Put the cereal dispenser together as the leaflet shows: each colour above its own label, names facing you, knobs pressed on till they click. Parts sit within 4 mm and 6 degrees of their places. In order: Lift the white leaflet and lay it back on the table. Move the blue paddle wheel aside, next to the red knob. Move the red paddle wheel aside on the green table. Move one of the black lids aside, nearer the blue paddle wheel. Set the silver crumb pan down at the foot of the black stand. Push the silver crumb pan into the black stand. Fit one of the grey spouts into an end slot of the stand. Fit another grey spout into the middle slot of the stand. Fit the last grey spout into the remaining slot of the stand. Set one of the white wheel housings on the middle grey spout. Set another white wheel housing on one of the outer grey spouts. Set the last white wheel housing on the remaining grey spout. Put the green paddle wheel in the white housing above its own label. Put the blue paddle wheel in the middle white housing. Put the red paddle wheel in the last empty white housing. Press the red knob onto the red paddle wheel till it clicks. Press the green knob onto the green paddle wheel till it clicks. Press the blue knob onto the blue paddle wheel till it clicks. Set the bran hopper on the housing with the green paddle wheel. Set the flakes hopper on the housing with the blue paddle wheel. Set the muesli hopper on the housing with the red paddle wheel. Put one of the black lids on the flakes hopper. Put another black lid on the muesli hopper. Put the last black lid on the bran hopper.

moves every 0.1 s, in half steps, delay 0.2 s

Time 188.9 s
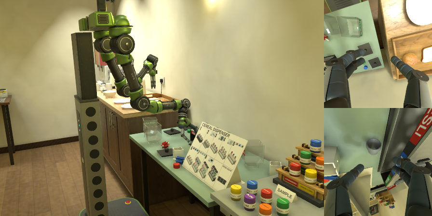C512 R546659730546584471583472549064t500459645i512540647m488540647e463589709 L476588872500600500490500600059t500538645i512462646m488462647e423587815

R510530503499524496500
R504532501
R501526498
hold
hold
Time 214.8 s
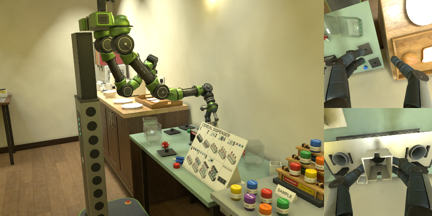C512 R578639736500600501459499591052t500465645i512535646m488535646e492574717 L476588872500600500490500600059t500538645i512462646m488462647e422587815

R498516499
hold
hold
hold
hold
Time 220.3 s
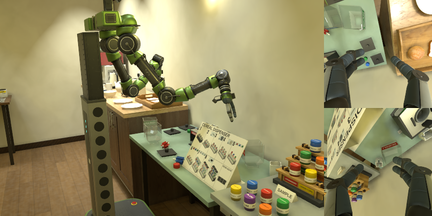C512 R602607655525597492530500595066t500458646i512541647m488541647e511577683 L494588866500600500490500600059t500538645i512462646m488462647e441586809

B550453500
B549454500
B546456500
B541460501
B536466501
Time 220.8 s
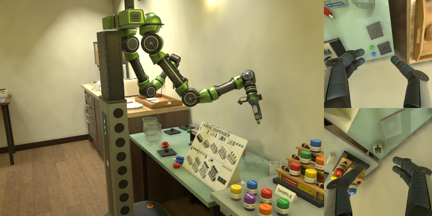C512 R635607643525597492530500595066t500458646i512541647m488541647e543577672 L527588854500600501490499599059t500538645i512462646m488462647e473587798

B528473500
B520481500
B510490500
hold
hold
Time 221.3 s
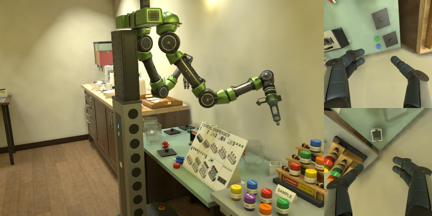C512 R652607637524597493530500595066t500458646i512541647m488541647e560578666 L544588848500600501490499599059t500538645i512462646m488462647e490587791

hold
hold
hold
hold
hold
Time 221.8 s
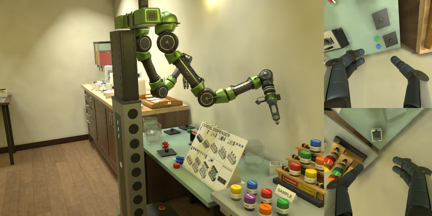C512 R651607638525597492530500595066t500458646i512541647m488541647e560577666 L543588849500600500490500599059t500538645i512462646m488462647e490587792

hold
hold
R496498501 L496500501
R498510501e504510501 L498512501e504510501
R500528500e504526501 L500528500e504528501
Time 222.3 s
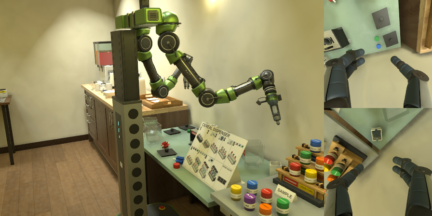C512 R651607638525597492530500595066t500458646i512541647m488541647e560577666 L543588849500600501490499599059t500538645i512462646m488462647e490587792

R500546500e502544501 L500546500e502544501
R498552499e502552501 L498554499e502554501
R498548499e502552501 L498550499e504552501
R496532501e502538501 L496534501e503538503
hold
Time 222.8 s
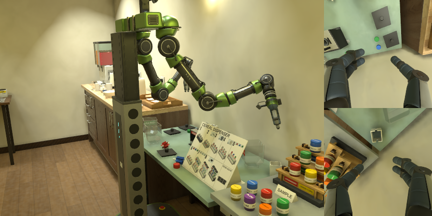C512 R652615638525597492530500595066t500458646i512541647m488541647e560585666 L544596849500600500490500599059t500538645i512462646m488462647e490594791

hold
L498502499
R498500499
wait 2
R498522499
R498546499
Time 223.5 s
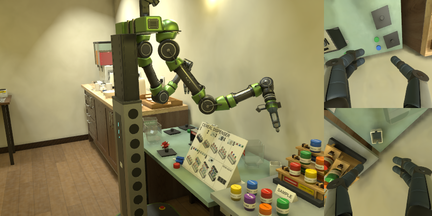C512 R652617638525597492530500595066t500458646i512541647m488541647e560588666 L544598849500600501490499599059t500538645i512462646m488462647e491597792

R496576499
R499596498
R497610497
R497618497
R496616499
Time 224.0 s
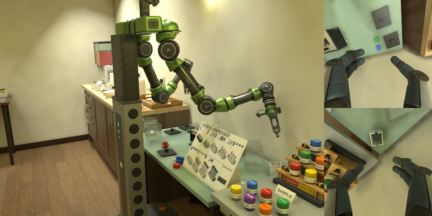C512 R652628638525597492530500595066t500458646i512541647m488541647e558589666 L544598849500600501490499599059t500538645i512462646m488462647e491597792

R496612499
R496594499
R496576499
R496556499
R498542501
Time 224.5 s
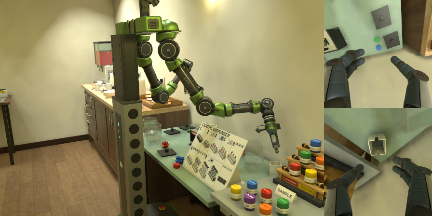C512 R652650637525597492530500595066t500458646i512541647m488541647e557590666 L544598849500600501490499599059t500538645i512462646m488462647e491597792

R498528501
hold
hold
hold
hold
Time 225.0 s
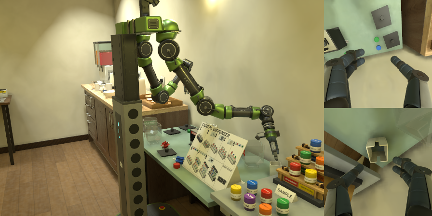C512 R651657637525597492530500595066t500458646i512541647m488541647e558589666 L544598849500600501490499599059t500538645i512462646m488462647e491597792

R498516499
R498534499
R498554501
R498562501500498500500
R498560501
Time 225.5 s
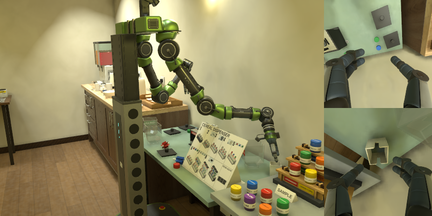C512 R651661637525597492530500595066t500458646i512541647m488541647e559589666 L544598849500600501490499599059t500538645i512462646m488462647e491597792

R498554501t500504500i500496500m500496500
R498538501t500505500i500495500m500495500
R498524501i500495500m500495500
R496512501t500505500i500495500m500495500
Rt500505500i500495500m500495500
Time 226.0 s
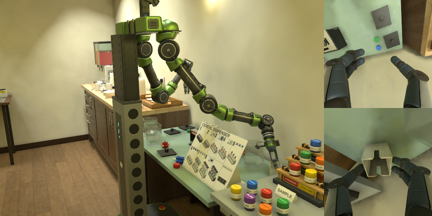C512 R651671637525597493529500596058t500462646i512537647m488537647e562586666 L544598849500600501490499599059t500538645i512462646m488462647e491597792

Rt500500499i500495500m500495500
Rt500505499i500497500m500497500
Rt500514497i500491498m500491498
Rt500523494i500486497m500486497
R498494499t500524494i500484497m500484497
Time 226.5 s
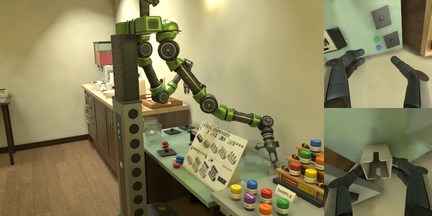C512 R651672638525597493529500596054t500464645i512534647m488534647e562586666 L544598849500600501490499599059t500538645i512462646m488462647e490597792

R498472501i500482496m500482496
R501446504498498499500
R505412518499494496500
R509390534500488492500
R512378553499482487500
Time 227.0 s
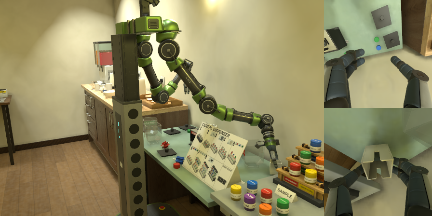C512 R652664639526596492528500596052t500465645i512535646m488535647e559588666 L544598848500600501490499599059t500538645i512462646m488462647e491597792

R510378567500476485500
R504382582499474483500
R497386591499472481500
R485392598501472482500
R473400601500470485500
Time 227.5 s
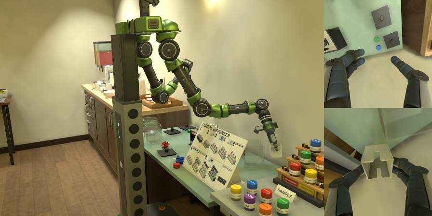C512 R654641653536593497512498599052t500465645i512535646m488535647e550594671 L544598849500600501490499599059t500538645i512462646m488462647e491597792

R456412602501472488500
R438426601500472492500
R418442599501474496500
R400454596500474500500
R389466591499476504500
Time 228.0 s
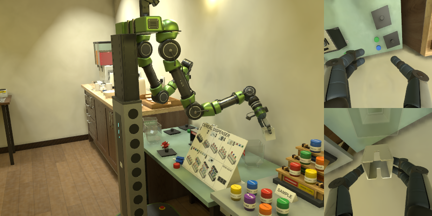C512 R646627670542590504496498600052t500465645i512535646m488535647e539598675 L544598849500600501490499599059t500538645i512462646m488462647e491597792

R380474584500476506500
R378482580500478508500
R376486577500478508500
R374494576499478510500
R373500574497478512500
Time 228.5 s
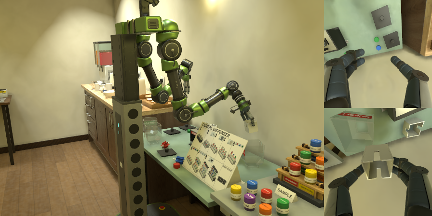C512 R622621689538592510479498598052t500465645i512535646m488535647e522602675 L544598849500600500490500599059t500538645i512462646m488462647e491597792

R373510572496476513500
R376522569494476513500
R387542561494476515500
R404558552492478514500
R434562535492484512500
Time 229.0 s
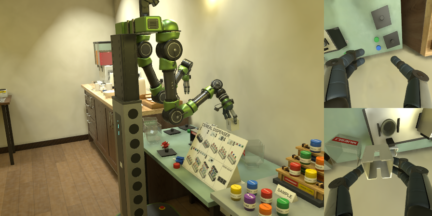C512 R598625703529595512464500593052t500465645i512535646m488535647e508603671 L543598849500600500490500599059t500538645i512462646m488462647e491597792

R461556520495490509500
R481542509
R491528502
R496516499
R498510499
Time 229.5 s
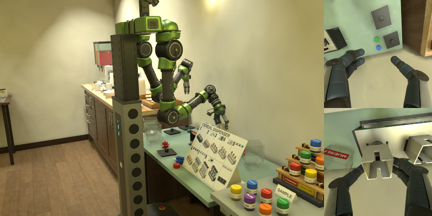C512 R592634706524597510459500591052t500465645i512535646m488535647e504603668 L544599849500600500490500599059t500538645i512462646m488462647e491597792

hold
hold
hold
R499500498
hold
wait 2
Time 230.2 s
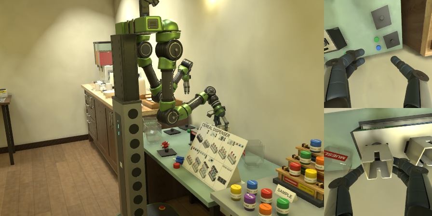C512 R591636706523597510459500591052t500465645i512535646m488535647e503603667 L544599849500600500490500599059t500538645i512462646m488462647e491597792

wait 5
R501510498
R501522496502500501500
R501530496
R499530498
R498528499502500499500
R498524499
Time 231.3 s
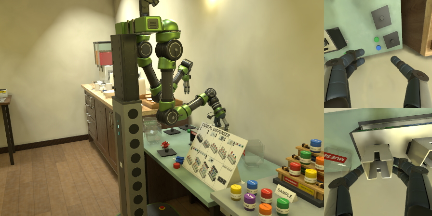C512 R592639706523597511459499591052t500465645i512535646m488535647e503603667 L544599849500600500490500599059t500538645i512462646m488462647e491597792

R498518499
hold
hold
hold
hold
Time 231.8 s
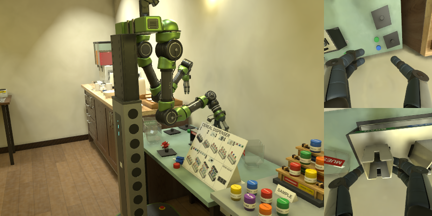C512 R592643706524596512459499591052t500465645i512535646m488535647e502603666 L544598849500600500490500599059t500538645i512462646m488462647e491597792

Rt500516497i500486497m500486497
Rt500505499i500495499m500495499
Rt500499500i500501500m500501500
Rt500498500i500502500m500502500
Rt500497500i500503500m500503500
Rt500496500i500504500m500504500
Rt500496500i500504500m500504500
hold
R499494498i500501500m500501500
R499474498t500499501
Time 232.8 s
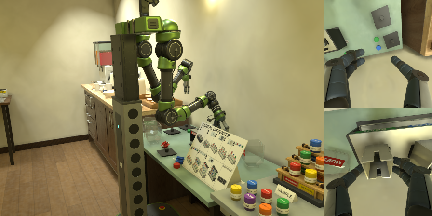C512 R592643706524596512459499591063t500459645i512540647m488540647e502603666 L544598849500600500490500599059t500538645i512462646m488462647e491597792

R504448501499500502500
R524428511498504508500
R549424524496510513500
R579450543493514519500
R598488559492514521500
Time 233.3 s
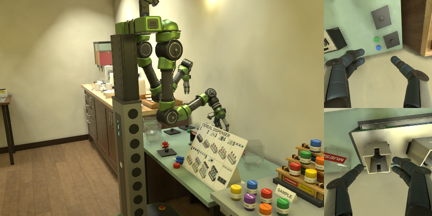C512 R594634707521597511460498592065t500458646i512540647m488540647e507603670 L543598849500600501490500599059t500538645i512462646m488462647e491597792

R605526569492514523500
R604552571492512521500i500501500m500501500
R599570570493512519500
R590580565493510517500
R573582552494508515500
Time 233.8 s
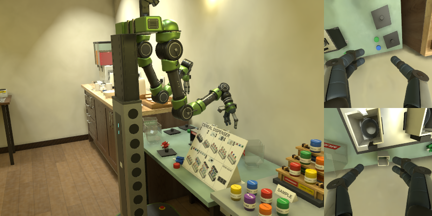C512 R612637718509600504468499595065t500458646i512540646m488540647e533599687 L544599849500600500490500599059t500538645i512462646m488462647e491597792

R552578538495506511500
R529566521
R514554510
R503534503500502500500
hold
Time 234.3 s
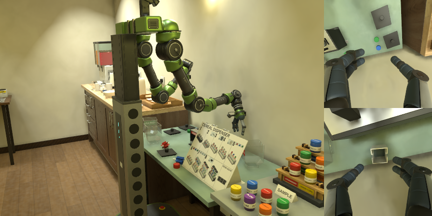C512 R624652727500600500473500596065t500458646i512541646m488541647e547591696 L544599849500600500490500599059t500538645i512462646m488462647e490597792

R498506499
hold
hold
hold
R498516499
